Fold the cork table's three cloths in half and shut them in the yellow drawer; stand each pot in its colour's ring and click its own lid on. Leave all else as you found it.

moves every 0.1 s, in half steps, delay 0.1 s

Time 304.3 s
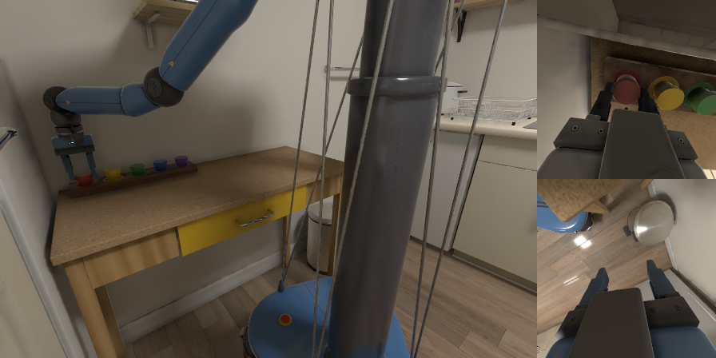C521 R602567526497599510471490595070e597527443 L351567441496600506582500557047e432501424

hold
L502516501
L502518501
hold
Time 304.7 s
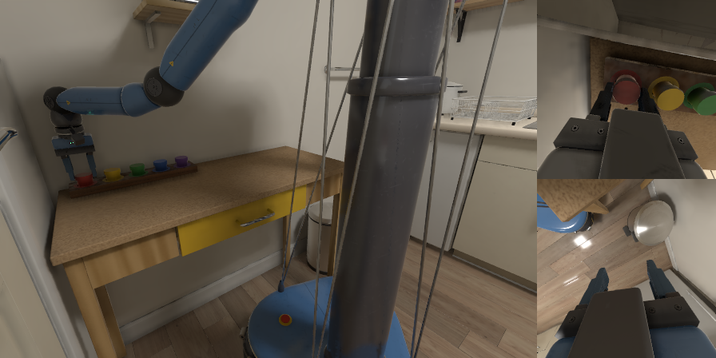C521 R602567526497599510471490595070e597527443 L351567441495600506582500557047e432501424

L500518500
L500520500
hold
hold
L500516500
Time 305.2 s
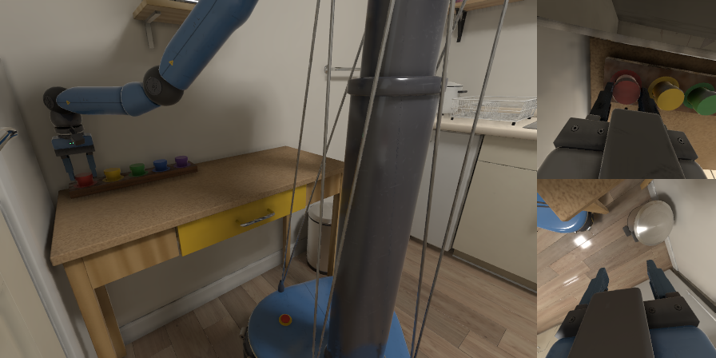C521 R602567526497599510471490595070e597527443 L351567441496600507583500557047e431501424

L500512500
L500506500
L502504501
L502502501
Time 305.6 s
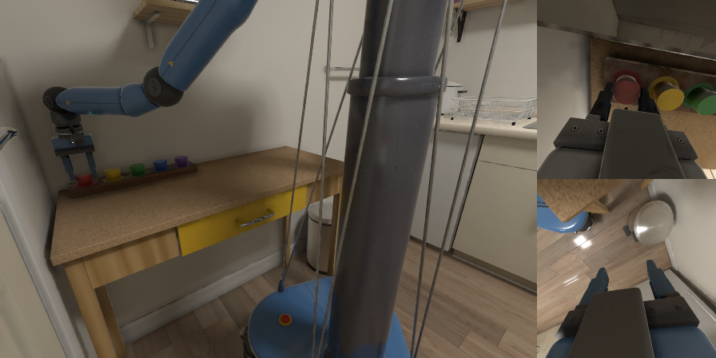C521 R602567526497599510471490595070e597527443 L351567441496600506582500557047e431501424

hold
hold
L501502498500500500513
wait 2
L500502500
hold
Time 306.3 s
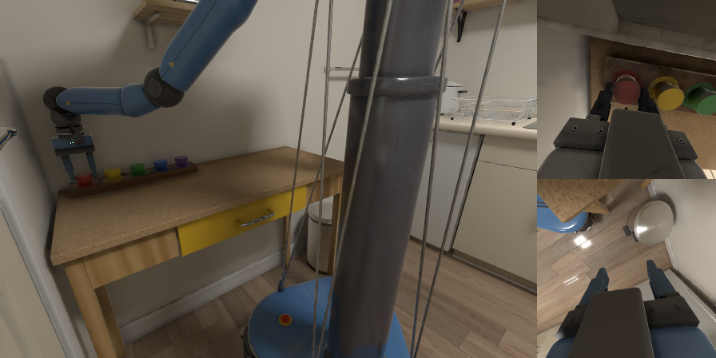C521 R602567526497599510471490595070e597527443 L351567441496600506582500557047e432501424

hold
hold
hold
L502482501
L504464499502500501510
